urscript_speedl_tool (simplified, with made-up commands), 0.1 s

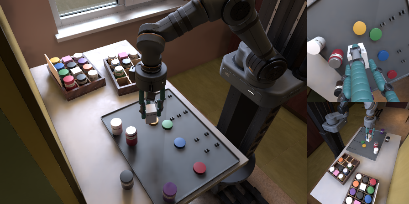R 0 641 580, 0 100 -1, 72 1 69, 50. Camera 779, 1 72 70, 100 -2 0

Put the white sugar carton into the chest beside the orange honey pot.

speedl(in_tool([0.121, 0.081, -0.044, 0.03, 0.02, -0.81]), a=5)
rq_move(163)
